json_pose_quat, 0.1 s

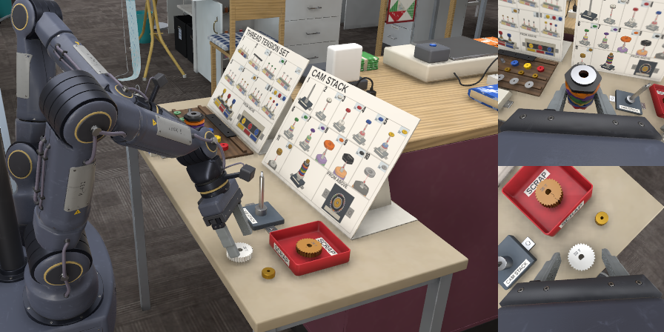R 417 -238 39, 32 -28 -91, -65 -76 0, 76. L 422 50 166, 85 16 -50, 18 -98 0, 47. Base. Camera 23 -1162 723, 36 81 -45, 92 -40 1
{"right": {"position": [0.417, -0.238, 0.039], "rotation": [0.075, 0.915, -0.341, 0.202], "gripper": 0.076}, "left": {"position": [0.422, 0.050, 0.166], "rotation": [0.046, -0.862, -0.080, -0.498], "gripper": 0.047}, "base": [0.000, 0.000, 0.000]}

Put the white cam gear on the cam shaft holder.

{"right": {"position": [0.417, -0.237, 0.029], "rotation": [0.080, 0.913, -0.344, 0.203]}, "left": {"position": [0.421, 0.050, 0.166], "gripper": 0.037}}
